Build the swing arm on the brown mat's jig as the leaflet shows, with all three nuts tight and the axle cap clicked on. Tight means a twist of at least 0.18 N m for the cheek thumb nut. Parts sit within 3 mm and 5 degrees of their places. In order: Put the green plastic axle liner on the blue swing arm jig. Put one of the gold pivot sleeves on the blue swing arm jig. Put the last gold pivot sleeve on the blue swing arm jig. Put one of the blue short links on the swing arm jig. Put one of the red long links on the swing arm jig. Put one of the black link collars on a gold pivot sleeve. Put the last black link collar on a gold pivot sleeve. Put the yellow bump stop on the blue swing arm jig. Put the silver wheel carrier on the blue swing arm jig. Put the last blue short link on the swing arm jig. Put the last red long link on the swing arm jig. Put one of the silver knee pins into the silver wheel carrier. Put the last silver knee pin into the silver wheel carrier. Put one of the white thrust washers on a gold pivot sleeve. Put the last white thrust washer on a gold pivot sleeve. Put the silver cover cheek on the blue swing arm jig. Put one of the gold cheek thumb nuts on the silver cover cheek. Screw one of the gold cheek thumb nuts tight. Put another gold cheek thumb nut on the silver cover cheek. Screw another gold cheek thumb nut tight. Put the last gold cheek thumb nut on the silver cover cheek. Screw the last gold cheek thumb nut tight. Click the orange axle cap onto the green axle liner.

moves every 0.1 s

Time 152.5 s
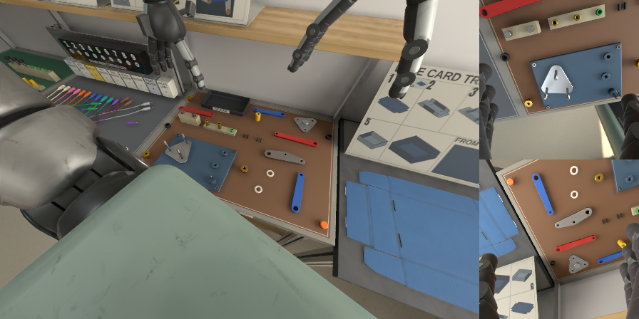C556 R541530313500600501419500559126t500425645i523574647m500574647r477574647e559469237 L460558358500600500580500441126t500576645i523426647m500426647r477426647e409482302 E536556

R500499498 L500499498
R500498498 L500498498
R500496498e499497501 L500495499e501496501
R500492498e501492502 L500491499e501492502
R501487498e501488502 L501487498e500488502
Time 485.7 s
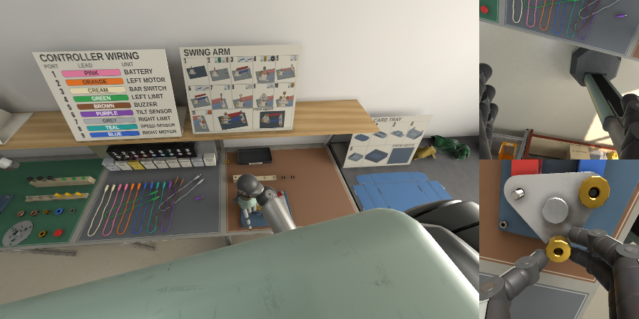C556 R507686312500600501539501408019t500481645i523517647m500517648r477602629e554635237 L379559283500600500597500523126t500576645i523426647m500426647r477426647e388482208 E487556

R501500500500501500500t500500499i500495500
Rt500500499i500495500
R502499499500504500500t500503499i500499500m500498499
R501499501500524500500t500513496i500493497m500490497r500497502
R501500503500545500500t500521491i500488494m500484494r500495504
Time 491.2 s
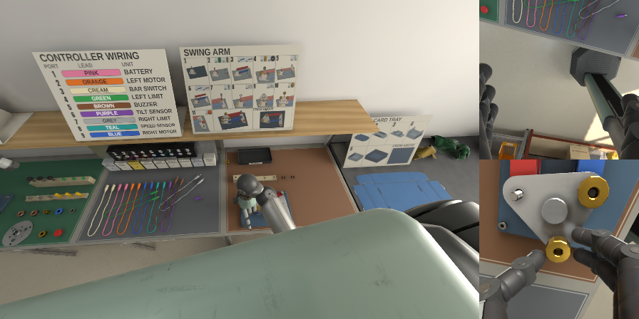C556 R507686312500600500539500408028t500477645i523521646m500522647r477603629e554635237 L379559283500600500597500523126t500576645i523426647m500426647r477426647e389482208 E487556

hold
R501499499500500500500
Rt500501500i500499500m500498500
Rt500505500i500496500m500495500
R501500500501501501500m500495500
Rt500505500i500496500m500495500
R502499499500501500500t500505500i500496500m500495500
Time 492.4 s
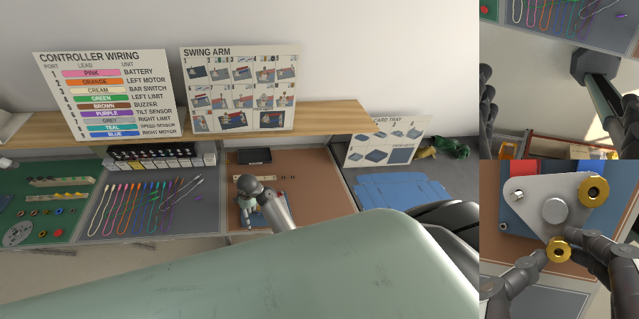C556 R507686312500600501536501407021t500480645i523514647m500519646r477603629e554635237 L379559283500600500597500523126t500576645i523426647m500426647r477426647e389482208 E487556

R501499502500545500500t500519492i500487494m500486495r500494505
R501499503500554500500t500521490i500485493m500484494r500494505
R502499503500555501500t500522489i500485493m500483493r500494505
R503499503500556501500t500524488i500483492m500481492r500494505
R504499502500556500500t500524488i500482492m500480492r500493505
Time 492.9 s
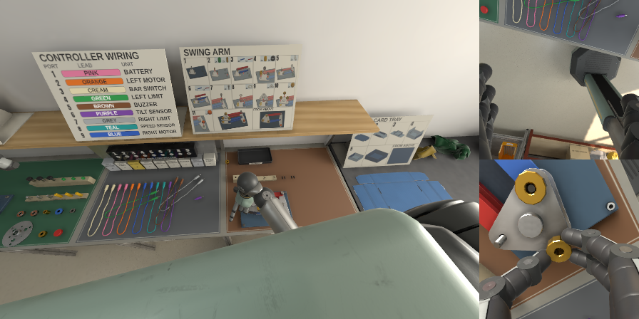C556 R507686314500600501444500417015t500483644i523512646m500516646r477595636e560635240 L379559283500600500597500523126t500576645i523426647m500426647r477426647e389482208 E487556

R504499502500556500500r500493504
R504499501500556500500r500493504
R505499500500556500500r500493504e513500509
R505499499500555500500r500493504e513500510
R505499499500556500500r500493504e511500509
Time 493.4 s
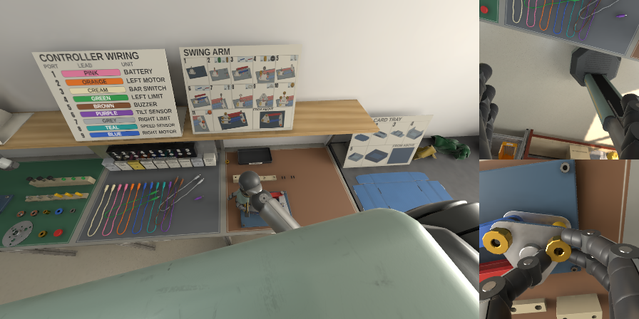C556 R509686315500600501400500509014t500484644i523512646m500516646r477584642e566635244 L379559283500600500597500523126t500576645i523426647m500426647r477426647e388482208 E487556

R504499498500556500500r500494503e510499509
R504499497500555500500e510499510
R504499497500555500500e510499511
R503499497500556500500e509499512
R502499496500556500500
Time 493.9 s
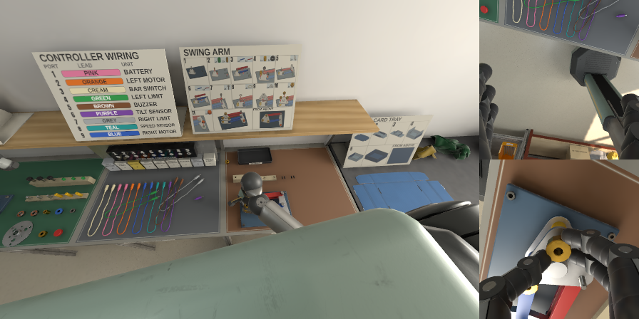C556 R511686314500600501459499591014t500483644i523511646m500516646r477578645e572635250 L379559283500600500597500523126t500576645i523426647m500426647r477426647e388482208 E487556

R501499496500556500500
R500499497500555500500
R500498497500555500500
R499499497500556501500
R498499498500556501500e503498519
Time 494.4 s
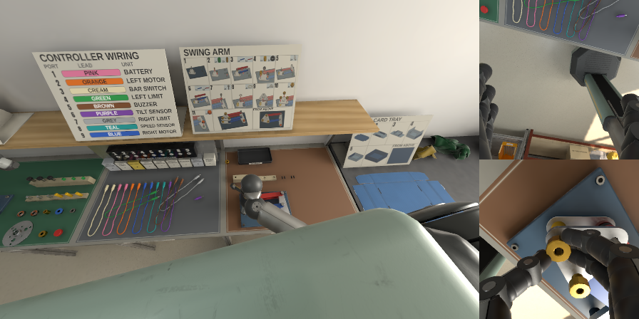C556 R511687312500600501559499581014t500483644i523511646m500516646r477578645e575634257 L379559283500600500597500523126t500576645i523426647m500426647r477426647e388482208 E487556

R498498498499552500500
R500499500499533500500
R501499501500512500500
hold
hold
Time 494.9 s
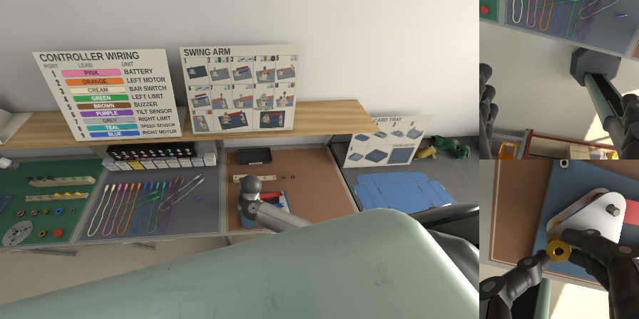C556 R510686311500600501591500541014t500483644i523511646m500516646r477578645e576633262 L379559283500600500597500523126t500576645i523426647m500426647r477426647e389482208 E487556

Rt500518492i500487495m500485494
R502498501500495500500t500506497i500495498m500495498
R503497502500475500500t500499500i500501500m500501500
R504497503500454501500
R503497503500445501500t500501500i500501500m500501500
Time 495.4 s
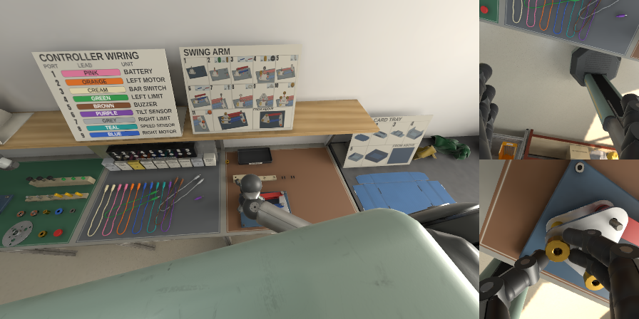C556 R511686312500600500571500570019t500480645i523512646m500517646r477578645e576633259 L379559283500600500597500523126t500576645i523426647m500426647r477426647e389482208 E487556

R503498503500443500500t500501499i500501500m500501500
R503500503501444500500t500499499i500503500m500503500
R502500504501444501500t500498499i500504500m500504500
R500500503500444500500t500498499i500503500m500502500
R499500503500444500500
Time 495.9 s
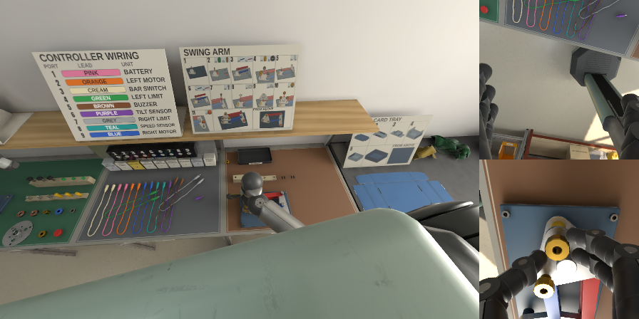C556 R511686314500600500472500596024t500478644i523516646m500521646r477578645e572635251 L379559283500600500597500523126t500576645i523426647m500426647r477426647e388482208 E487556

R499499503500444501500t500499500i500503500r500508496
R499499502501444501500t500500501i500504500r500513493e492501491
R498499501501444500500t500499501m500501500r500515491
R498500500500444500500i500503501r500513491
R497500499500445500500r500511492
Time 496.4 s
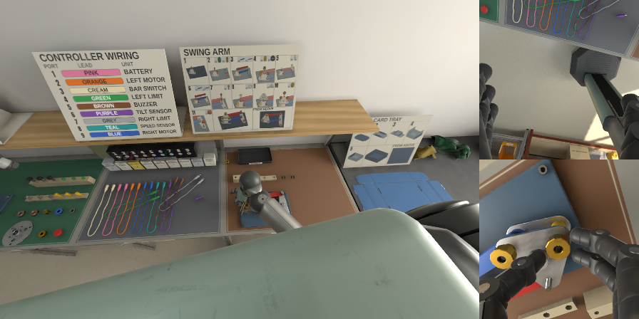C556 R509686315500600500403500523026t500477645i523520646m500521646r477593636e567635246 L379559283500600500597500523126t500576645i523426647m500426647r477426647e389482208 E487556

R497500499501444501500r500508493
R497499499500444501500r500505496
R498499498500444500500r500503497
R498500497501444500500
R498500496501444500500
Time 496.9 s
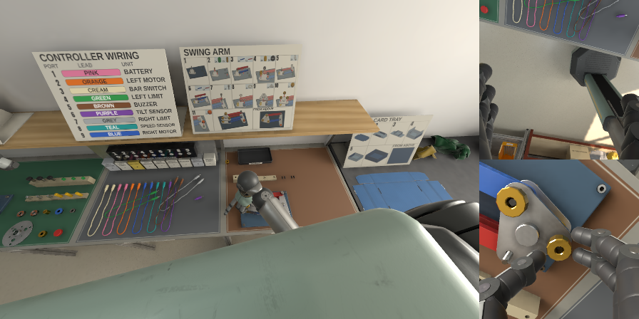C556 R507686315500600500433500426027t500477645i523521647m500522646r477602630e561635241 L379559283500600500597500523126t500576645i523426647m500426647r477426647e389482208 E487556

R499499496500444500500
R500499495500444500500
R501501495500445500500e491499494
R502502495500449500500e492499496
R502501497500468500500e494499497
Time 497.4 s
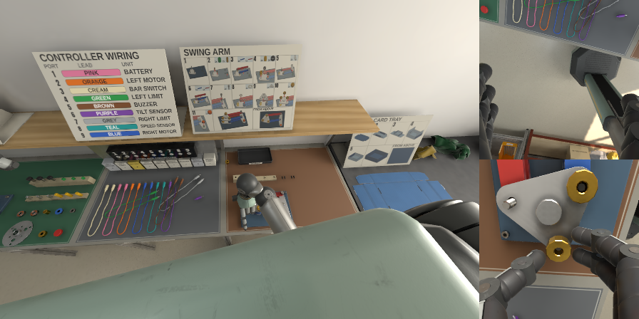C556 R507686313500600500530500405027t500477645i523521647m500522646r477602629e555635238 L379559283500600500597500523126t500576645i523426647m500426647r477426647e389482208 E487556

hold
R501499500500499500500
hold
Rt500501500i500498499m500499500
Rt500504500i500494499m500496500
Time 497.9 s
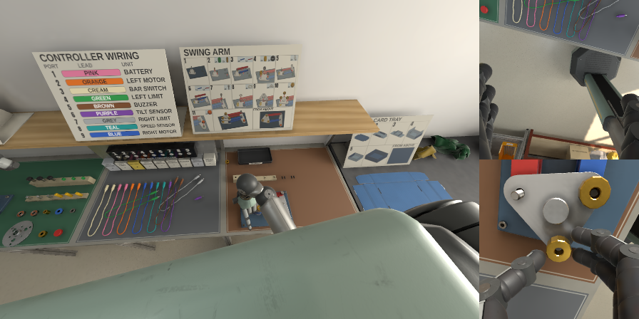C556 R507686312500600500539500408026t500477645i523520646m500521646r477602629e554635237 L379559283500600500597500523126t500576645i523426647m500426647r477426647e389482208 E487556

Ri500495500
Rt500504500i500496500m500496500
R502500500501501501500t500504500i500496500m500496500
Rt500499500i500495500m500501500
R501499499500501500500t500499500
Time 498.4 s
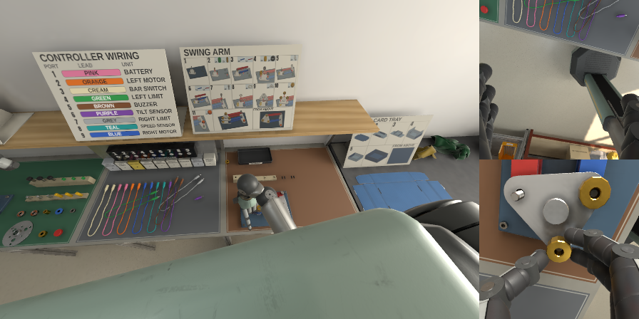C556 R507686313499600501538501408021t500480645i523514647m500519647r477602629e555635237 L379559283500600500597500523126t500576645i523426647m500426647r477426647e389482208 E487556

Ri500496500
R501500500500504500500t500501500i500499500m500499500
R501500502500524500500t500509497i500494497m500493498r500499502
R501500503500545500500t500513495i500491496m500490497r500496504
R501499503500554501500t500513495i500491496m500489496r500494505
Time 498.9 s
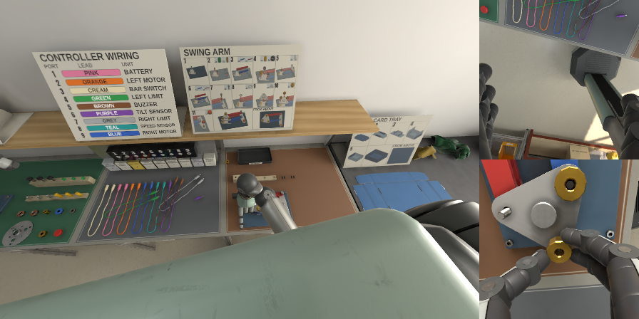C556 R507686314500600501494501400017t500483644i523511646m500518646r477600631e557635239 L379559283500600500597500523126t500576645i523426647m500426647r477426647e389482208 E487556

R502499503500556501500t500514494i500490496m500487495r500494505
R502499503500556500500t500516493i500488495m500485494r500494505
R503499503500556500500t500519492i500486494m500483494r500494505
R503499502500556500500t500521490i500484493m500482493r500493505
R504499502500555500500t500523489i500483492m500480492r500494504
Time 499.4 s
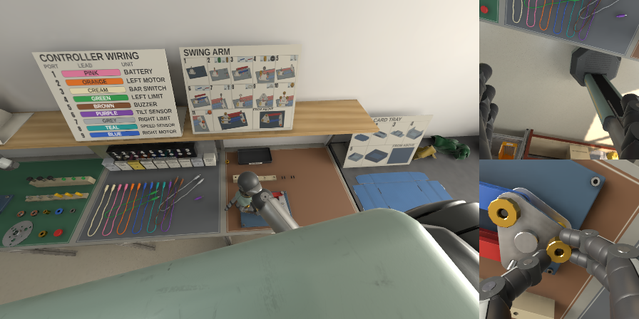C556 R508687315500600501410500457015t500483644i523510645m500517646r477591639e563635242 L379559283500600500597500523126t500576645i523426647m500426647r477426647e388482208 E487556

R504499501500556501500
R505498500500556501500r500496502e512500509
R505498500500555500500t500523488r500496502
R504499499500556500500r500496502
R504499498500556500500r500495503
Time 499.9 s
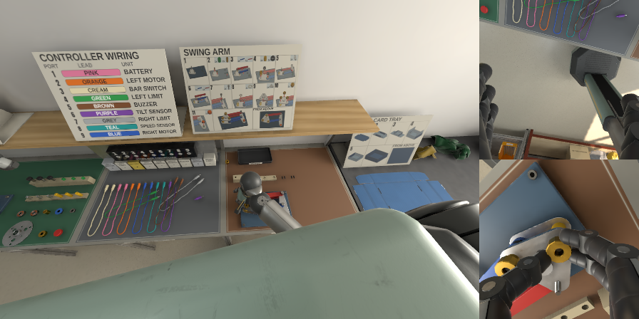C556 R510687315500600501418499558015t500484644i523510645m500516646r477585642e569635247 L379559283500600500597500523126t500576645i523426647m500426647r477426647e389482208 E487556

R504498498500555500500
R503499498500556500500
R503499497500556500500
R502498497500556500500
R501498497499556501500
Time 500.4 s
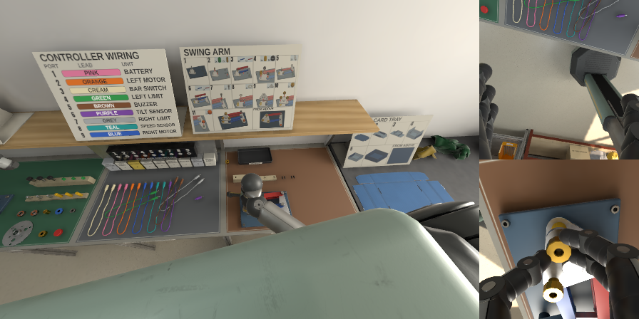C556 R511687313500600501510499600015t500483644i523509645m500516646r477581644e574634253 L379559283500600500597500523126t500576645i523426647m500426647r477426647e389482208 E487556

R501499497500557501500
R500498497500556500500
R499498498499556500500e504497523
R499499498499552500500
R500498499500532500500
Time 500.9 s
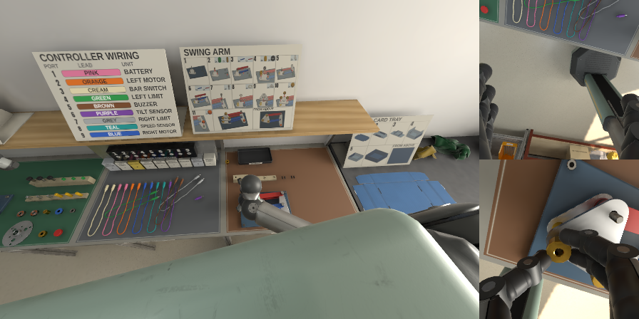C556 R510687311500600501589500546015t500483644i523509645m500516646r477581644e576633261 L379559283500600500597500523126t500576645i523426647m500426647r477426647e389482208 E487556

R501498500500511500500
hold
hold
Rt500518492i500488495m500485494
R502498501500495500500t500506498i500496499m500495499
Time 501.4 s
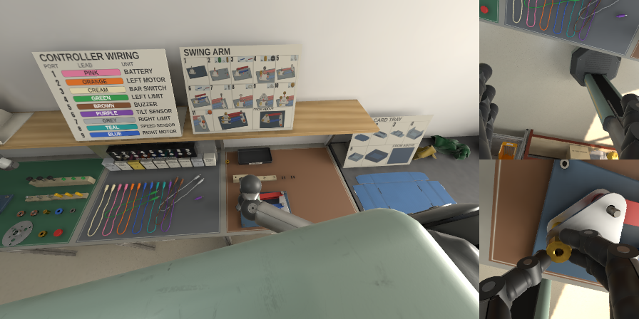C556 R510687311500600501591500542016t500483644i523510646m500516646r477581644e576633263 L379559283500600500597500523126t500576645i523426647m500426647r477426647e389482208 E487556

R504498501500475500500t500499500i500501500m500501500
R504497502500454500500
R504497503500444500500t500501499
R503498503500443501500t500501499i500500499m500501499
R503499503500443501500t500499499i500502499m500503500
